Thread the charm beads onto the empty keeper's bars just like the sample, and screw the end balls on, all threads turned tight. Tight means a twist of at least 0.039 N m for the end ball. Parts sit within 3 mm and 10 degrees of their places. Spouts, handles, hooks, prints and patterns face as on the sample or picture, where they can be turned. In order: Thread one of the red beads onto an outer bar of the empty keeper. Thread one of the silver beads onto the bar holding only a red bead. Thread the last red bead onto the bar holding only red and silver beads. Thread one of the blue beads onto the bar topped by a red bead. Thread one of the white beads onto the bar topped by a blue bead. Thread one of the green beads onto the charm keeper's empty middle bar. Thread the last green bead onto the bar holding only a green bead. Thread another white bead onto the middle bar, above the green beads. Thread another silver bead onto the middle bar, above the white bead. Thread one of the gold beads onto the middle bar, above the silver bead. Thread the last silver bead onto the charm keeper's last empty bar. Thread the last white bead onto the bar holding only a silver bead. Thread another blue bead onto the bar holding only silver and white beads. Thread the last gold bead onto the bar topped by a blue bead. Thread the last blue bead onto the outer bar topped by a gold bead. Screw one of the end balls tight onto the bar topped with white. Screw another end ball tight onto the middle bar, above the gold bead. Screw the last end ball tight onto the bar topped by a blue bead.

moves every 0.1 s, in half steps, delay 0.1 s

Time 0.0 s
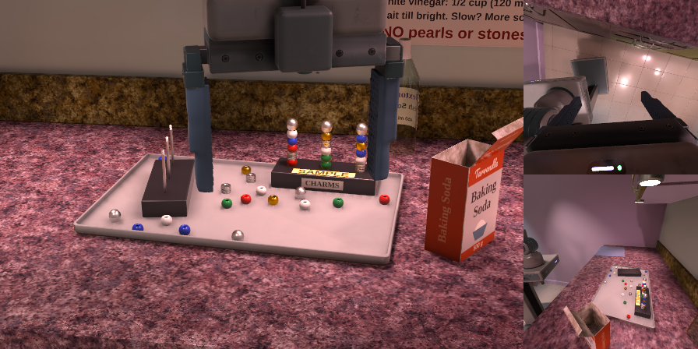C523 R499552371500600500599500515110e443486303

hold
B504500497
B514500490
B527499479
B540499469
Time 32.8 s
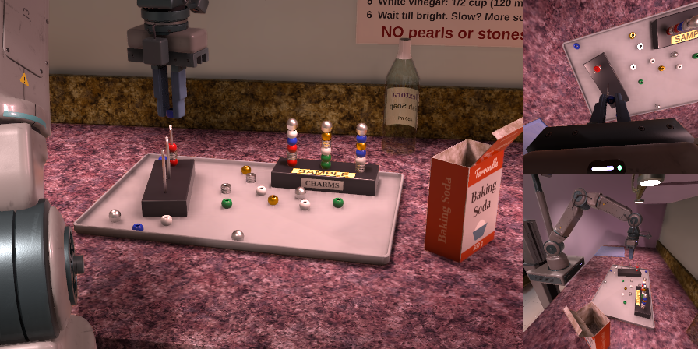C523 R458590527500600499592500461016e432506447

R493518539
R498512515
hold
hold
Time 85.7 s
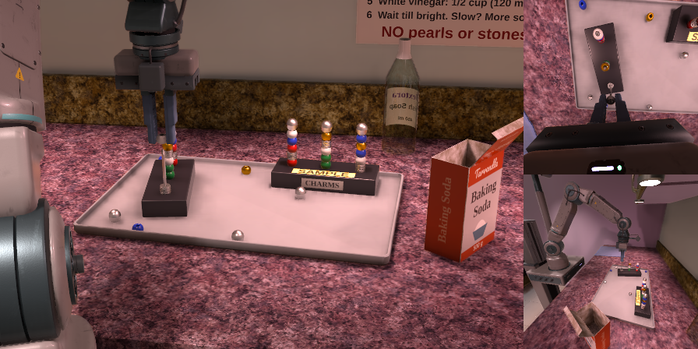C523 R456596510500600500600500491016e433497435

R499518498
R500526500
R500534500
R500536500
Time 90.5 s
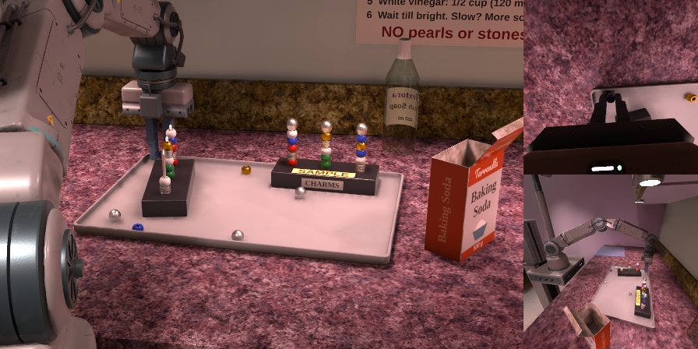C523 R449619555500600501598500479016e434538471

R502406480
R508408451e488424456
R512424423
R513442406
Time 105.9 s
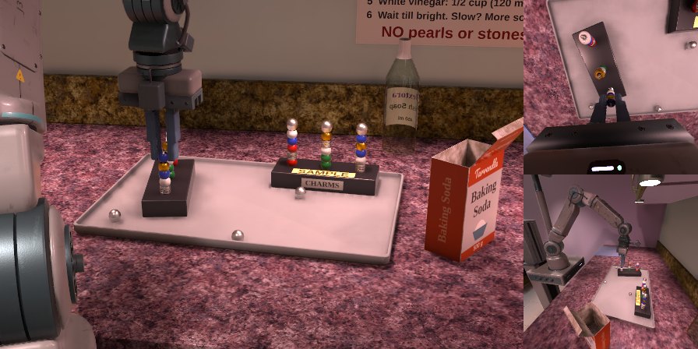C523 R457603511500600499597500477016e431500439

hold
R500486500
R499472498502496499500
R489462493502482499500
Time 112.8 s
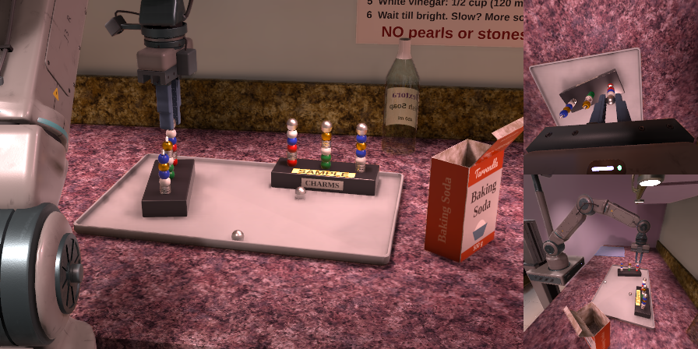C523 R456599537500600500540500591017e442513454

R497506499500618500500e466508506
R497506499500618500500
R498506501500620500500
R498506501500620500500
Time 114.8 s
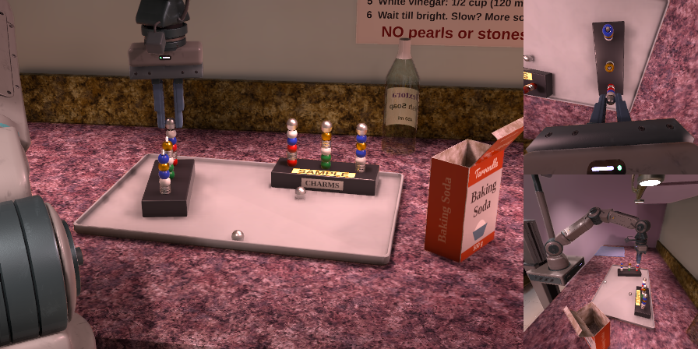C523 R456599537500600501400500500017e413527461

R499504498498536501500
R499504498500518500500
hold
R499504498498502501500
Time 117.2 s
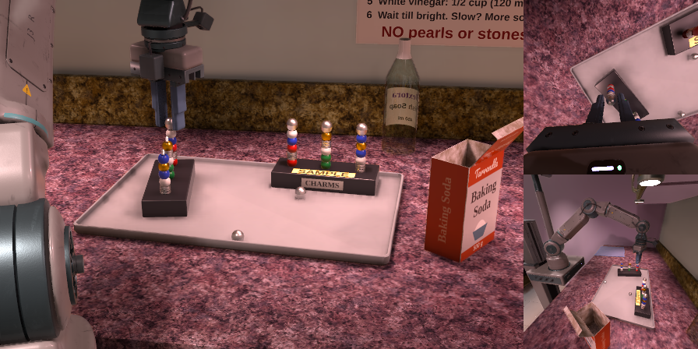C523 R456600537500600500589500454025e429516457

R499500498500388500500
R502500499500388500500
R502500499500386500500
R500500500500386500500
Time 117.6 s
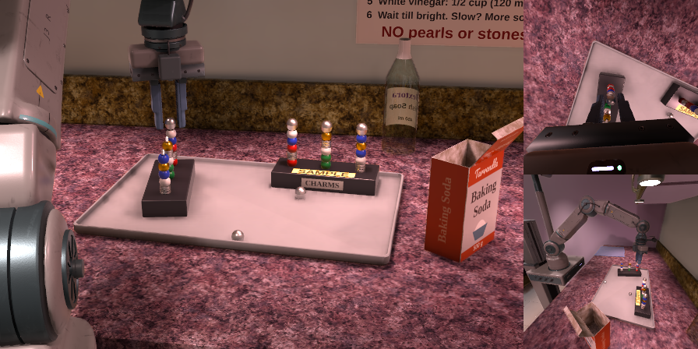C523 R456599537500600500593500536025e435514455

R500500500500388500500
R500500500500388500500e520498498
R500500500500388500500
R498500501500388500500
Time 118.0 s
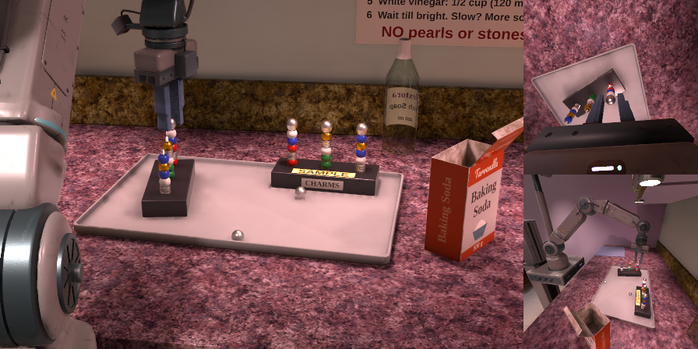C523 R456600537500600500535500594025e441513454

R500498500500388500500
R500500500500388500500
R500500500500388500500
R500500500500390500500
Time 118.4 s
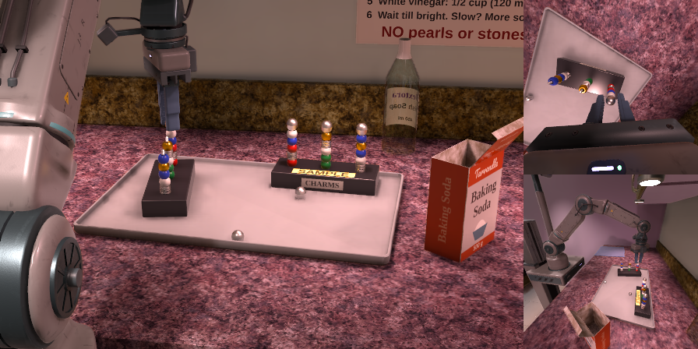C523 R456600537500600500453500588025e447513454

R500500500500408500500
R500500500500430500500
R500500500500456500500
R500500500500480500497
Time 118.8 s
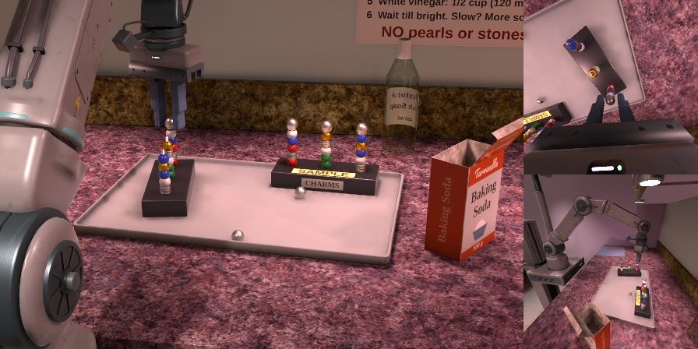C523 R456599537500600500410500544025e452513453

R499500498500494500496
hold
R500500500500500500497
hold
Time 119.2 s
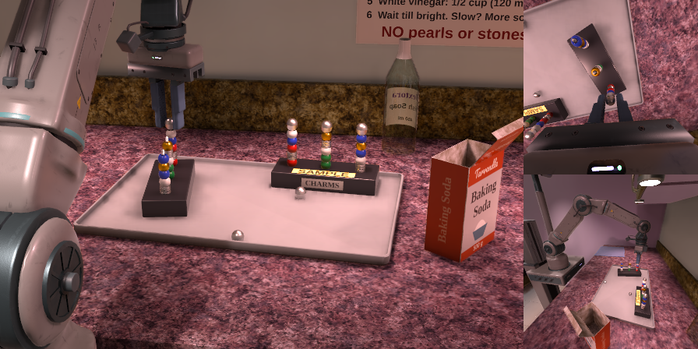C523 R456599537500600500408500539018e453513453

R498500501500500500497
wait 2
R500500500501506502500
R500500500501528502500e487498501
R500500500500554500500
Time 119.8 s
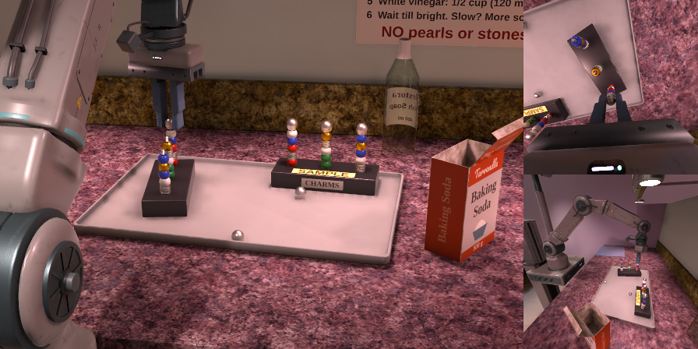C523 R456599537500600500409500541017e453513453

R500500500500582500500
R500500500500604500500
R500500500500612500500
R500500500500612500500
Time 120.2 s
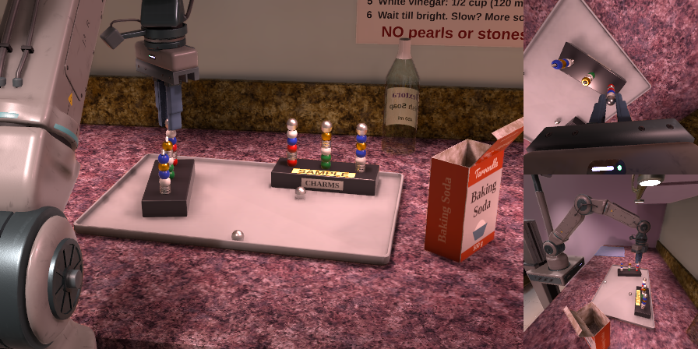C523 R456600537500600500445500584017e448513454

R500500500500612500500
R500500500500614500500
R500500500500614500500
R500500500499612498500e466504506
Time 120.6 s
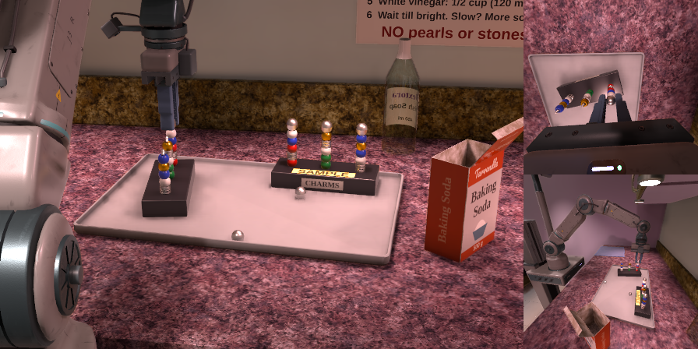C523 R456600537499600500527500596017e443513454

R500500500499612498500
R500500500500612500500
R499500498500614500500
R499500498500614500500
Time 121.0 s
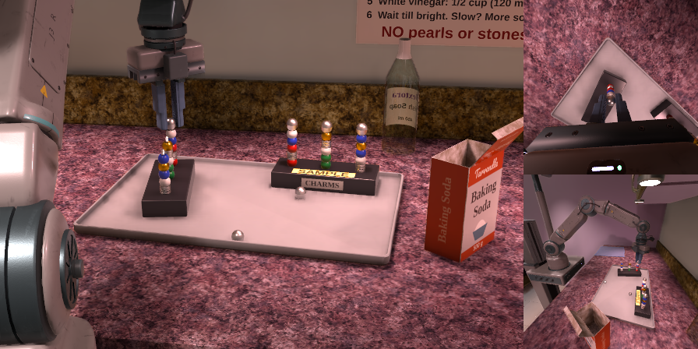C523 R456600537500600500590500544017e436514455

R499500498500612500500e468510505
R499500498500612500500
R499500498500614500500
R499500498500614500500
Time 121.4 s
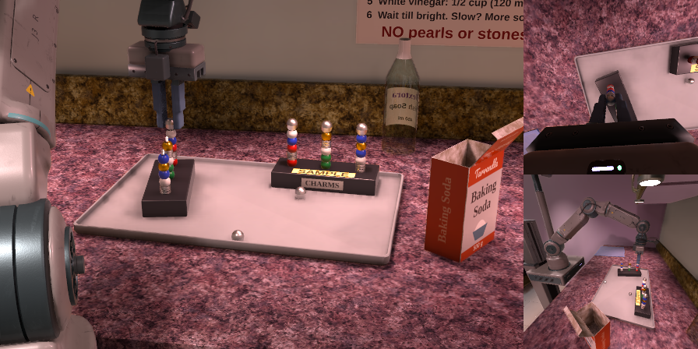C523 R456600537500600500592500461017e430516457

R499500498500612500500
R499500498500612500500
R499500498500612500500e470518509
R500500500500612500500
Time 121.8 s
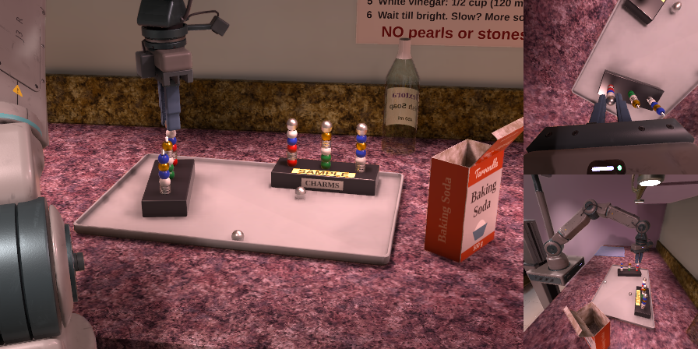C523 R456600537500600500532500405017e425518458

R500500500500614500500
R500500500500614500500
R498500501500612500500
R498500501500612500500e475522508
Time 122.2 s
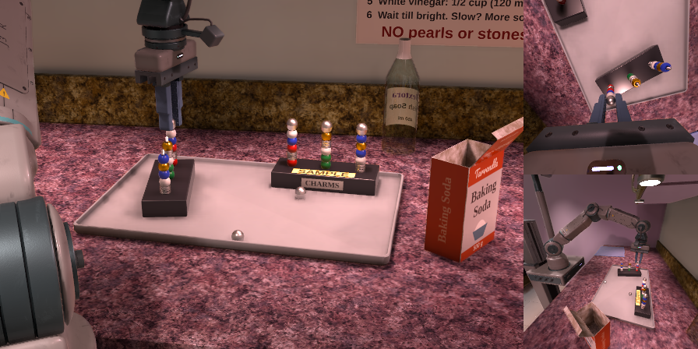C523 R456600537500600500450500414017e419522459

R498500501500614500500
R500500500500610500500
R500500500500596500500
R501500502500580500500
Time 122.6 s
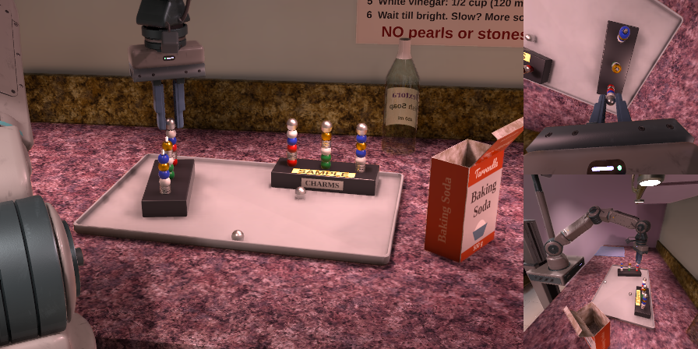C523 R456600537500600500402500480017e414527461

R501500502500556500500e487516505
R501500502502536499500
hold
R501500502500504500500
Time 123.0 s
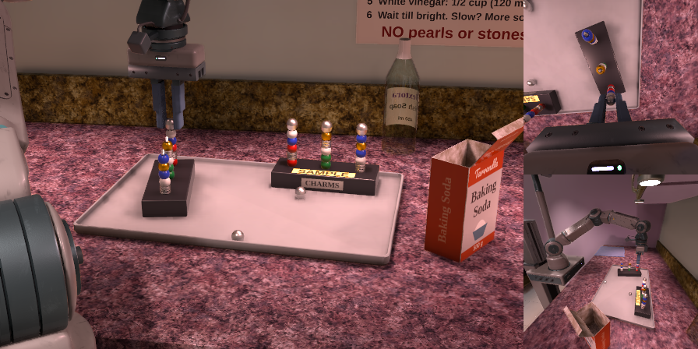C523 R456600537500600500403500525017e411529462

hold
hold
R501500502500500500507
hold
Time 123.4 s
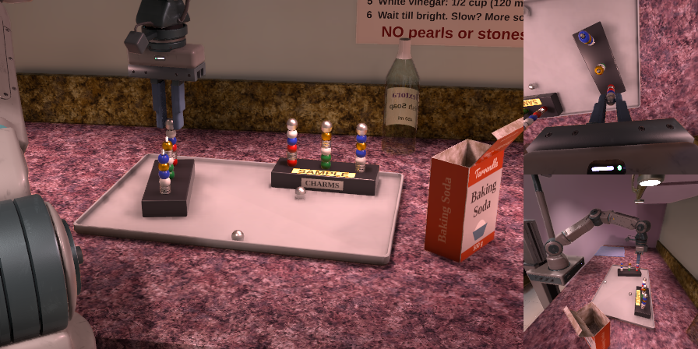C523 R456600537500600500404500527017e411530462

hold
hold
R500498500502478499500
R500498500500440500500
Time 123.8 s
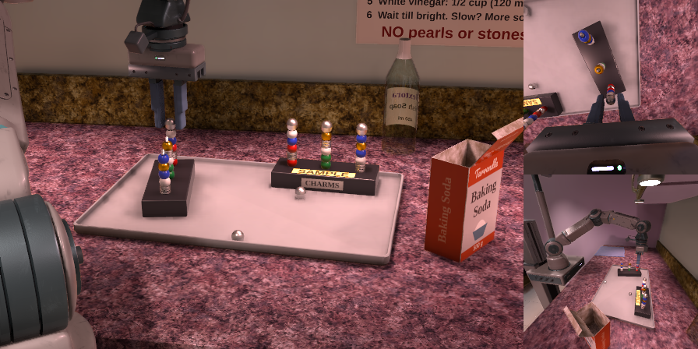C523 R456600537500600500404500527024e412530462

R499500498500410500500
R502500499500396500500
R502500499500388500500e519482493
R500500500500386500500
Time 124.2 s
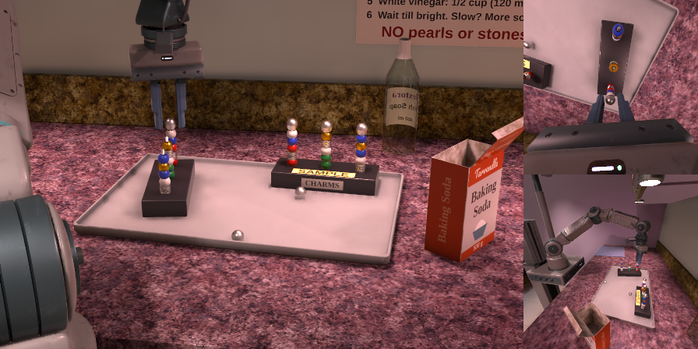C523 R456600537500600500405500469024e415526461

R500500500500386500500
R502498499500386500500
R502500499500386500500
R500500500500386500500e522486494
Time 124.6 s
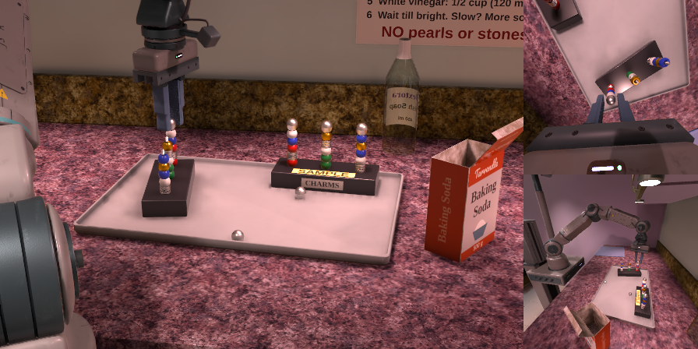C523 R456600537500600500461500408024e420521459

R500500500500386500500
R498498501500386500500
R500500500500388500500
R500500500500386500500
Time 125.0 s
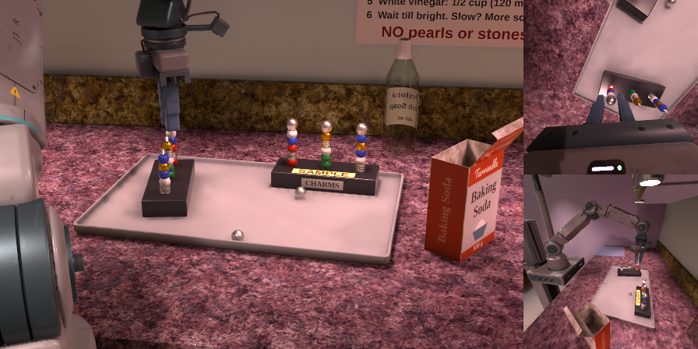C523 R456600537500600501544500410024e425518457

R500500500498386501500
R502498499498386501500e521492497
R502500499500386500500
R499500498500386500500
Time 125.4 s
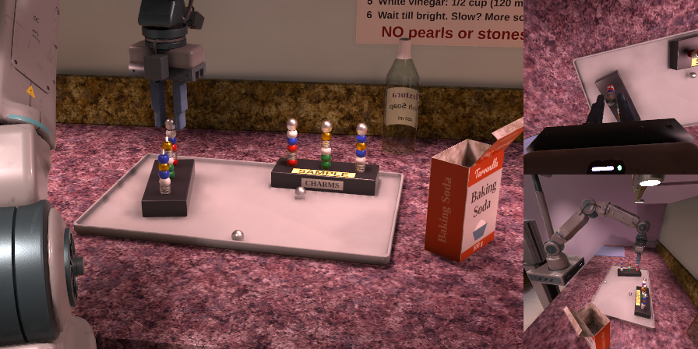C523 R456600537500600500597500475024e431516456

R500500500500386500500
R500500500500388500500
R500500500500388500500
R500500500500386500500
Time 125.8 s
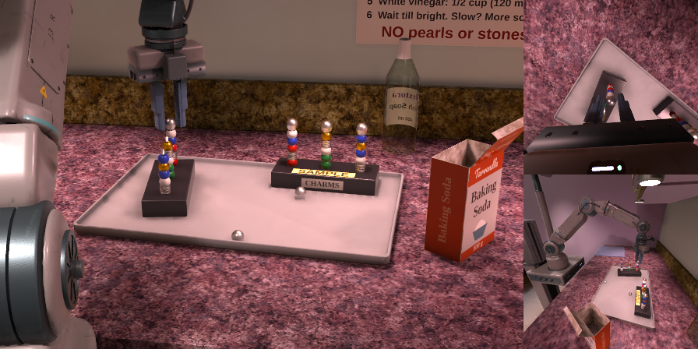C523 R456600537500600500583500556024e437514455

R500500500500386500500
R500500500500386500500
R500500500500386500500e521498497
R500498500500386500500
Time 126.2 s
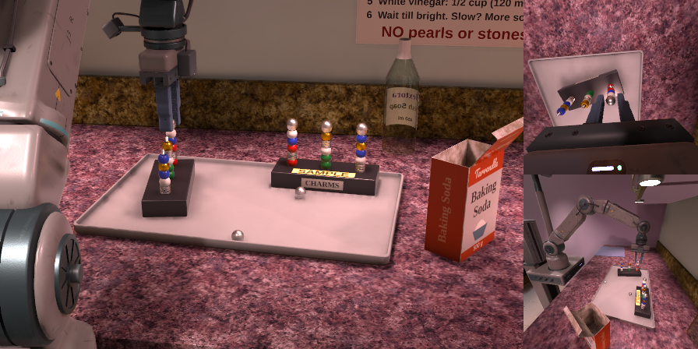C523 R456600537500600500512500599024e444513454

R498500501500386500500
R500500500500386500500
R502500499500398500500
R500500500500418500500
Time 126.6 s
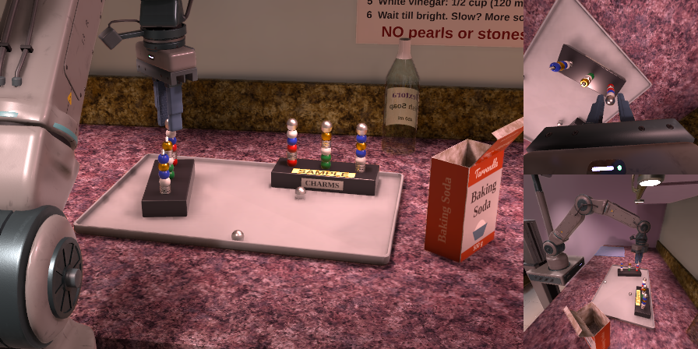C523 R456600537500600500432500574024e449513454

R500500500500442500500
R500500500500470500500
R502500499500488500497
R499500498500496500496
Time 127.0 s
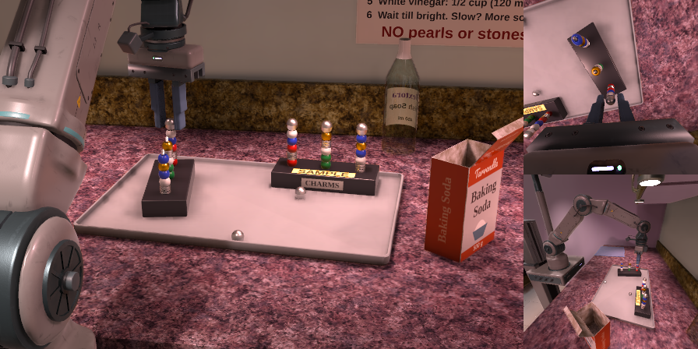C523 R456600537500600500407500537024e453513453

hold
R500500500500502500497
hold
R500500500500500500497
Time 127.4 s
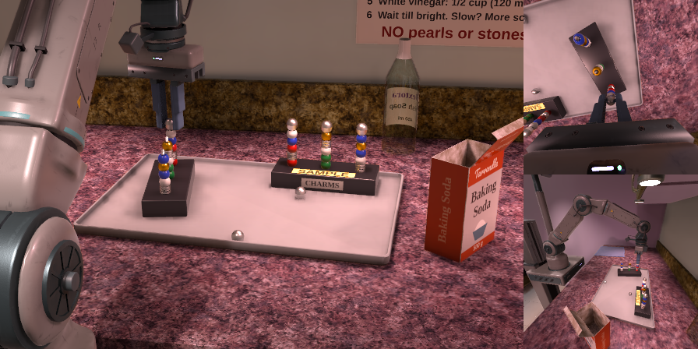C523 R456600537500600500406500535018e453513453

hold
hold
R500500500500514500496
R500500500500540500508
R500500500500570500500e479500503
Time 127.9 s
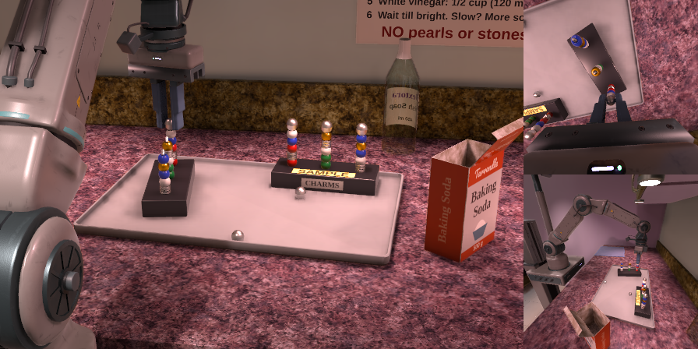C523 R456600537500600500410500543017e452513453

R500502500500594500500
R500502500500608500500
R500502500500612500500
R500502500500614500500
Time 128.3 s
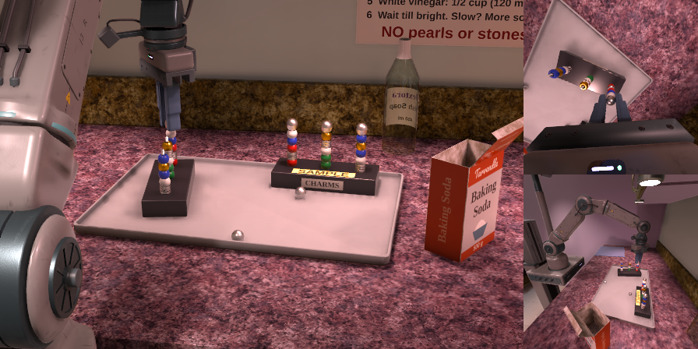C523 R456600537500600500460500592017e448513454

R500502500500614500500e467502503
R500502500500612500500
R500502500500612500500
R500502500500614500500
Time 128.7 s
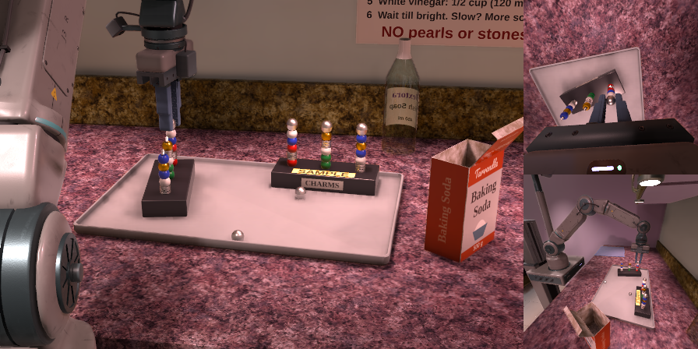C523 R456600537500600500542500591017e441513455

R500502500500614500500
R500502500500612500500
R500502500500612500500
R500502500499614498500e466510506
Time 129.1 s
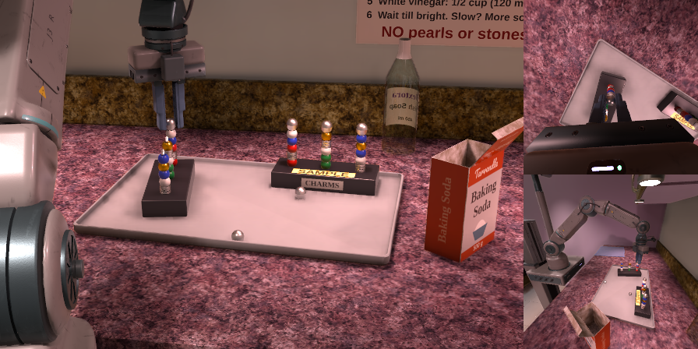C523 R456600537499600500596501528017e436514456

R500502500499614498500
R500502500500612500500
R500502500500612500500
R500502500500612500500e469514507
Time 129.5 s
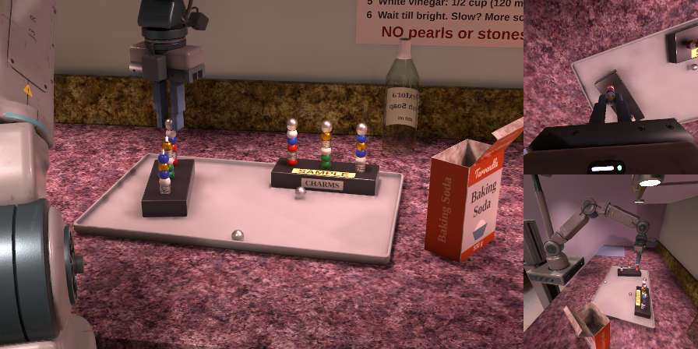C523 R456600537500600500584500446017e430516457

R500502500500614500500
R500502500500614500500
R500502500500612500500
R500502500500612500500
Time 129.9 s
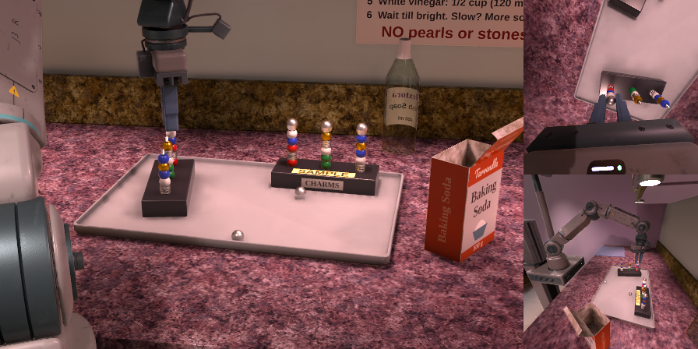C523 R456600537500600500515500401017e424519458

R500502500500614500500e470522509
R500502500500614500500
R500502500499612498500
R500502500500612500500
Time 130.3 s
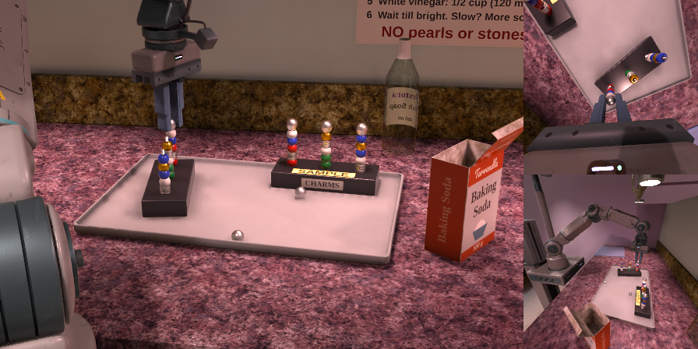C523 R456600537500600500436500424017e418523460

R500502500500614500500
R500502500500604500500
R501502502500588500500e479522508
R501502502500568500500
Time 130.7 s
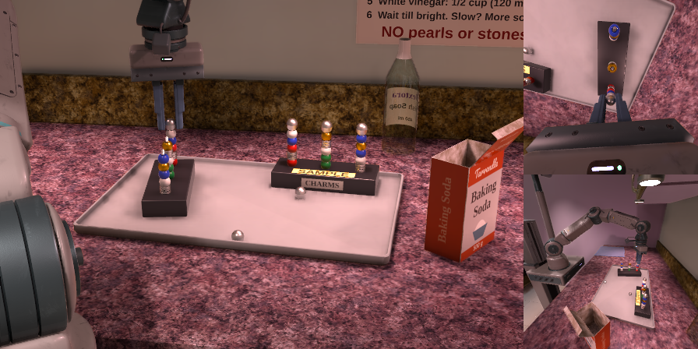C523 R456600537500600500400500492017e414527461

R501502502499546498500
R501502502500526500500
hold
hold
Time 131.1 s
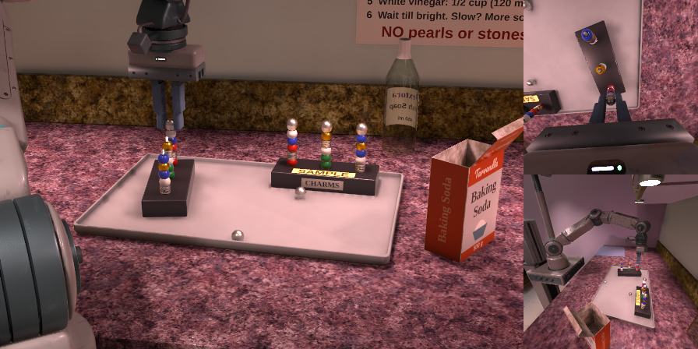C523 R456600537500600500403500523017e412530462

R501502502500502500492
R501502502500504500500
R501502502500506500500
R501502502500508500500
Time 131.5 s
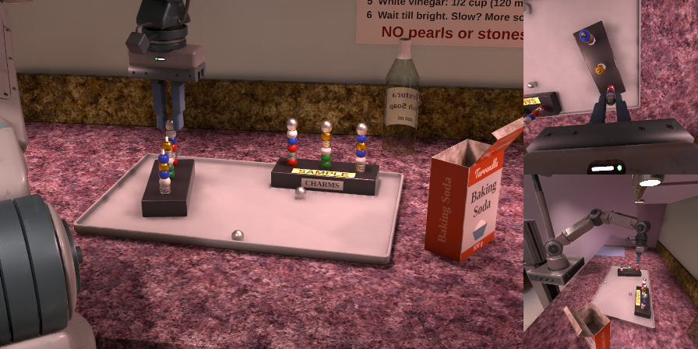C523 R456600537500600500403500526017e412530462

R501502502500506500500
hold
hold
R501502502500500500510
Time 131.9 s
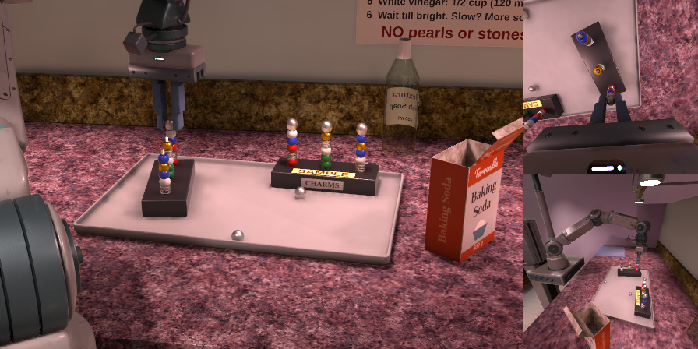C523 R456600537500600500405500530017e411530462

R501502502500500500508
hold
hold
R501498497502478499500
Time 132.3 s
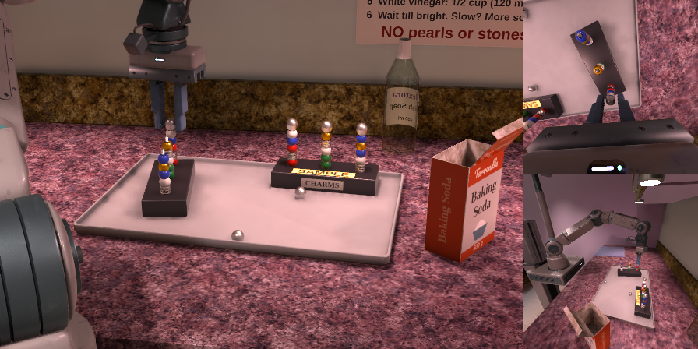C523 R456601537500600500405500530025e411530463

R500496500500442500500
R498496501500412500500
R500498500500398500500
R501498497500394500500e516482492
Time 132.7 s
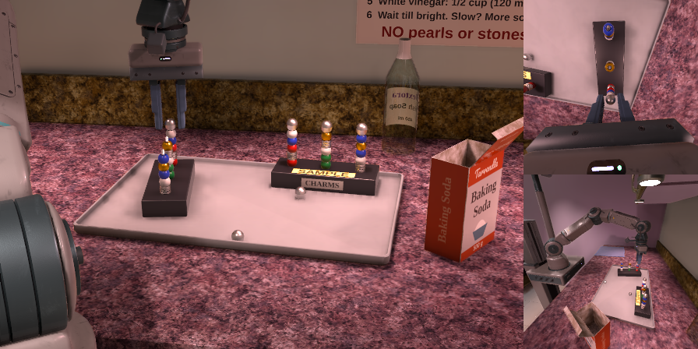C523 R456600537500600500402500482025e413527462

R502500499500392500500
R500500500500392500500
R500500500500392500500
R500500500500392500500
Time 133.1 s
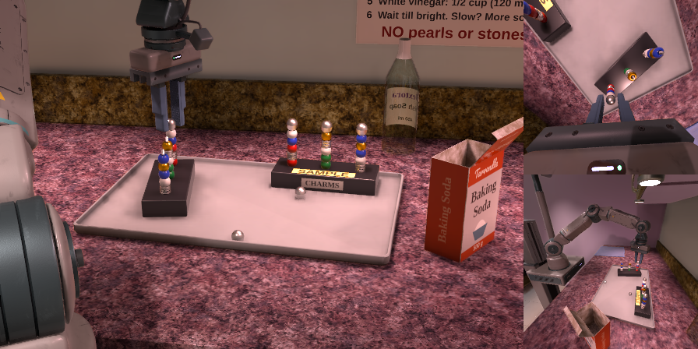C523 R456600537500600500445500417025e418523460

R500500500500392500500e520486495
R500498500500392500500
R500500500500392500500
R500500500500392500500
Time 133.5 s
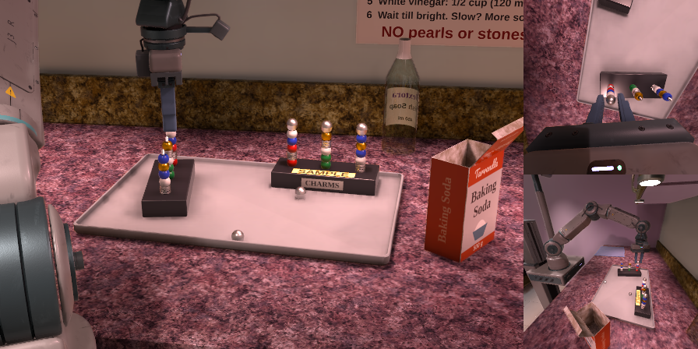C523 R456600537500600500523500403025e423520458

R502500499500392500500
R500500500500392500500
R500500500500392500500e521492497
R500500500498392501500
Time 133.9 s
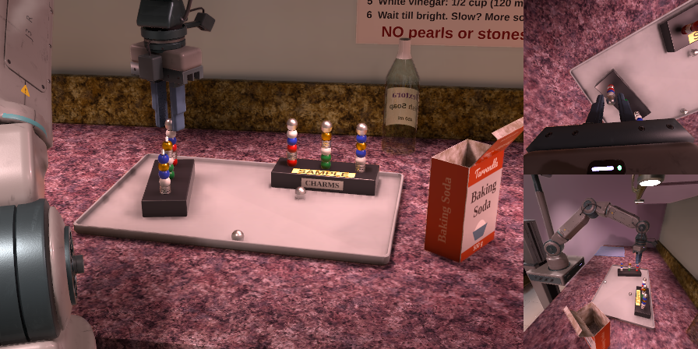C523 R456600537500600501586500450025e429516457

R500500500500392500500
R502500499500392500500
R500498500500392500500
R498498501500392500500
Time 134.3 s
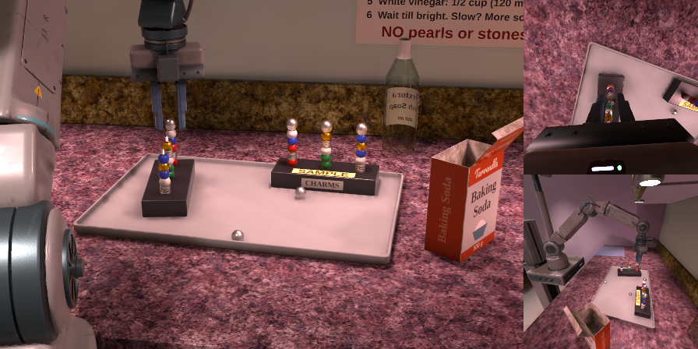C523 R456600537500600500596500528025e434515456

R500500500500392500500
R502500499500392500500e520496498
R500500500500392500500
R497500499500402500500
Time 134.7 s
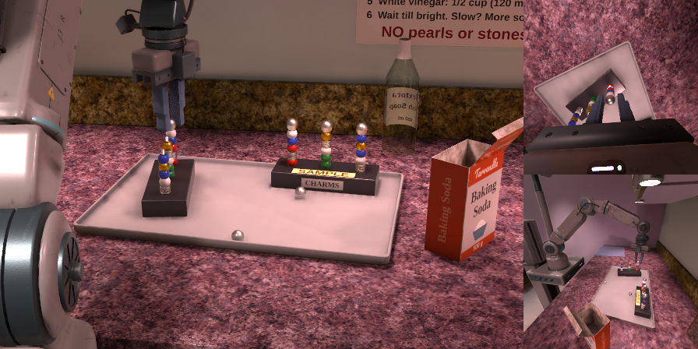C523 R456600537500600500546500589025e440513455

R502500499500418500500
R502500499500442500500
R500500500500470500500
R500500500500488500497
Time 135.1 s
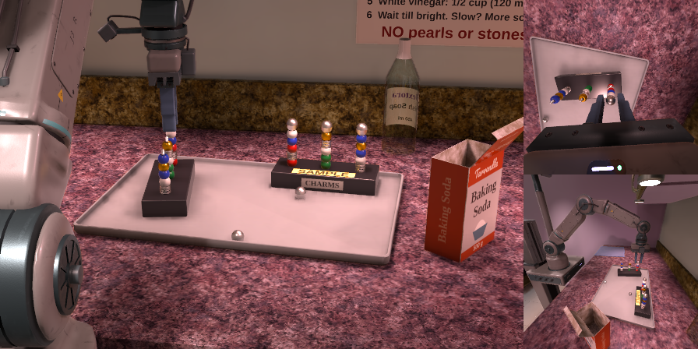C523 R456600537500600500493500600025e444513454

R500500500500498500496
hold
R498500501500500500497
hold
